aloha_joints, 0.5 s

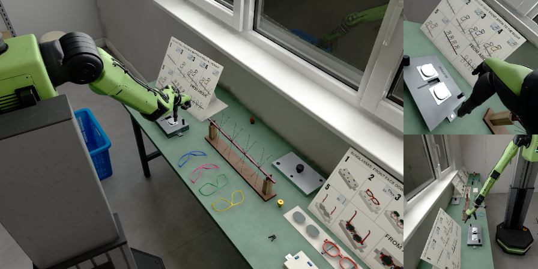R joints 11 33 47 -32 55, 451 -556 111, 5 -5 -100, 59 -81 7, 68, tips 15 -10 124, 17 104 125, 5 44 80, -10 41 65. Torso joints 899. Base. Camera -734 -148 1151, 66 -28 -69, -42 -91 -3
[0.183, 0.573, 0.816, -0.562, 0.965, 0.71, 0.015, -0.010, 0.124, 0.017, 0.104, 0.125, 0.005, 0.044, 0.080, -0.010, 0.041, 0.065, 0.899, 0.000, 0.000, 0.000]

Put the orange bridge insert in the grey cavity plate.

[0.138, 0.616, 0.839, -0.511, 0.994, 0.52, 0.015, 0.005, 0.124, 0.015, 0.092, 0.125, 0.006, 0.044, 0.075, -0.010, 0.041, 0.065, 0.899, 0.000, 0.000, 0.000]
